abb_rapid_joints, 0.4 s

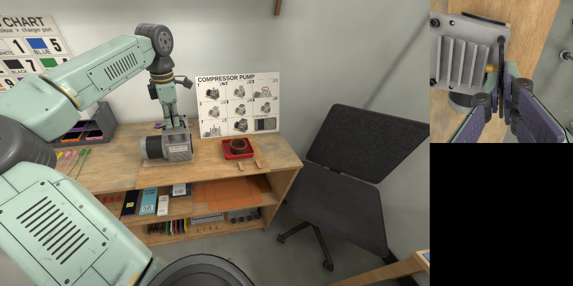R joints -54 114 78 90 65 100 38, 731 37 221, 0 0 -100, -98 -19 0, 4. Torso joints 617. Base. Head -11 42. Camera 238 -16 552, 72 -15 -67, -20 -98 0
MoveAbsJ [-54.2,114.0,78.4,90.5,65.4,100.4,37.8], vmax, fine, tool0;
g_MoveTo 3.8;
Set_torso [616.7];
Set_base [0.0,0.0,0.0];
Set_head [-11.3,42.4];

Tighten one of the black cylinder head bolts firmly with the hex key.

MoveAbsJ [-53.3,113.0,78.1,89.6,66.9,101.2,45.9], vmax, fine, tool0;
g_MoveTo 0.0;
